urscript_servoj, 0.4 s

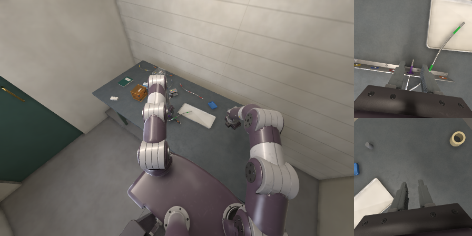R joints -24 58 13 74 140 -26 85, 580 -30 163, 34 -16 -93, -45 -89 0, 26. L joints 37 75 -3 87 54 12 91, 482 456 66, 28 0 -96, -1 -100 0, 38. Torso joints 919. Base. Camera 3 44 906, 45 32 -83, 58 -81 0
servoj([-0.4129, 1.0050, 0.2229, 1.2903, 2.4430, -0.4607, 1.4838]) # right
rq_move(185) # right
servoj([0.6436, 1.3094, -0.0517, 1.5202, 0.9359, 0.2165, 1.5807]) # left
rq_move(151) # left
set_torso([0.919])
set_base([0.000, 0.000, 0.0000])

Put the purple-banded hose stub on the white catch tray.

servoj([-0.4128, 1.0048, 0.2229, 1.2908, 2.4439, -0.4607, 1.4830]) # right
servoj([0.6394, 1.4370, -0.0553, 1.3997, 0.9125, 0.2098, 1.6108]) # left
set_base([0.000, 0.000, -0.0001])
